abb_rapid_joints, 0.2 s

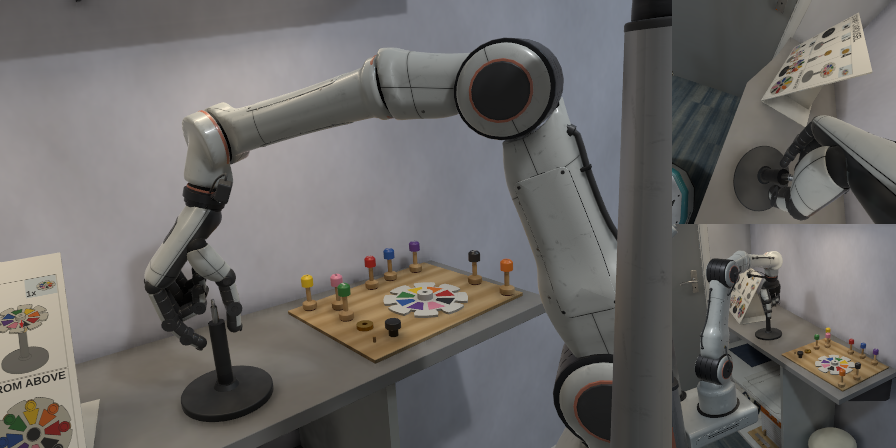R joints -30 12 89 -10 76 -63, 514 307 114, -11 -30 -95, 37 87 -32, 20, tips 21 38 177, 21 96 178, 9 62 105, -14 57 94, -31 55 84. Torso joints 375. Base. Camera -257 548 469, 82 -51 -26, -55 -83 -10
MoveAbsJ [-29.7,11.6,89.2,-9.7,76.0,-63.1], vmax, fine, tool0;
g_MoveTo 19.5;
Set_thumb [21.1,37.9,176.8];
Set_index [21.1,95.6,178.0];
Set_middle [9.2,61.8,105.1];
Set_ring [-13.9,57.1,93.9];
Set_little [-30.6,55.2,84.4];
Set_torso [374.9];
Set_base [0.0,0.0,0.0];

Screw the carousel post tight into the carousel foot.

MoveAbsJ [-28.8,14.5,85.6,-7.2,83.7,-87.1], vmax, fine, tool0;
g_MoveTo 19.4;
Set_thumb [21.4,38.0,176.8];
Set_index [21.7,94.3,177.8];
Set_middle [9.1,62.1,105.4];
Set_ring [-14.0,57.1,93.2];
Set_little [-30.0,55.3,84.0];
Set_base [0.0,0.2,0.0];
